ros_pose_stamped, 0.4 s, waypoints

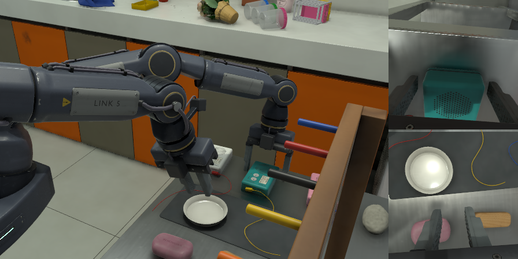R 484 284 897, 20 28 -94, 98 0 21, 30. L 540 576 770, 0 -22 -98, 100 0 0, 92. Camera 746 -259 1373, -39 78 -49, 89 46 1
right_pose: {position: {x: 0.4842, y: 0.2843, z: 0.8969}, orientation: {x: -0.687, y: -0.705, z: -0.173, w: 0.024}}
right_gripper: {position: 0.0299}
left_pose: {position: {x: 0.5398, y: 0.5762, z: 0.7705}, orientation: {x: 0.704, y: 0.702, z: -0.075, w: 0.079}}
left_gripper: {position: 0.0917}

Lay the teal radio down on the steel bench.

right_pose: {position: {x: 0.4844, y: 0.2853, z: 0.8966}, orientation: {x: -0.688, y: -0.705, z: -0.173, w: 0.024}}
left_pose: {position: {x: 0.5397, y: 0.5874, z: 0.8255}, orientation: {x: 0.704, y: 0.702, z: -0.075, w: 0.073}}
